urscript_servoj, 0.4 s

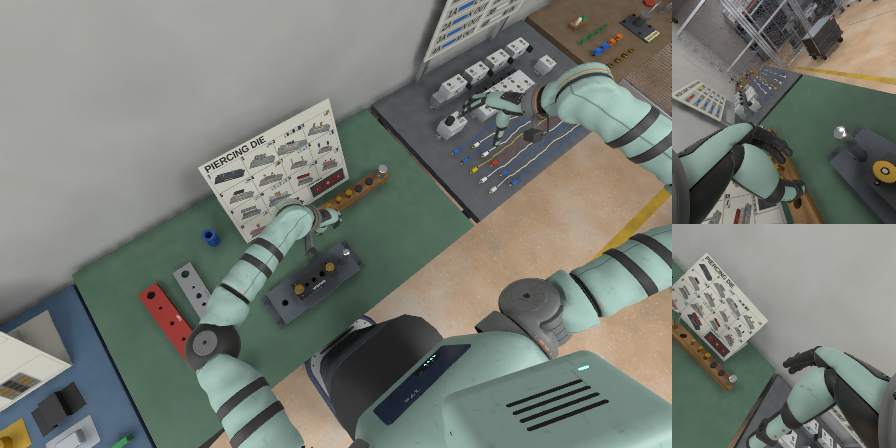R joints 43 128 -30 111 135 -67 33, 376 -441 1304, 0 0 -100, 100 0 0, 81, tips 13 -10 103, 20 89 104, 5 90 105. L joints 80 24 -76 77 116 -59 -15, 455 -96 1030, 0 0 -100, 3 100 0, 32, tips 13 -17 105, 20 -62 105, 5 -62 105. Torso joints 358. Base. Camera 243 118 1844, 24 -28 -93, -61 -79 8
servoj([0.7444, 2.2260, -0.5163, 1.9386, 2.3625, -1.1644, 0.5724]) # right
rq_move(0) # right
set_thumb([0.013, -0.010, 0.103]) # right
set_index([0.020, 0.089, 0.104]) # right
set_middle([0.005, 0.090, 0.105]) # right
servoj([1.4022, 0.4123, -1.3288, 1.3359, 2.0246, -1.0238, -0.2605]) # left
rq_move(154) # left
set_thumb([0.013, -0.017, 0.105]) # left
set_index([0.020, -0.062, 0.105]) # left
set_middle([0.005, -0.062, 0.105]) # left
set_torso([0.358])
set_base([0.000, 0.000, 0.0000])

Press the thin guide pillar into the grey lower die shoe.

servoj([0.7473, 2.2292, -0.5180, 1.9388, 2.3668, -1.1652, 0.5703]) # right
servoj([1.3996, 0.2893, -1.2677, 0.9322, 2.0914, -1.0702, -0.3942]) # left
rq_move(153) # left
set_index([0.020, -0.061, 0.105]) # left
set_middle([0.005, -0.061, 0.105]) # left
set_torso([0.357])
set_base([0.000, 0.000, 0.0001])
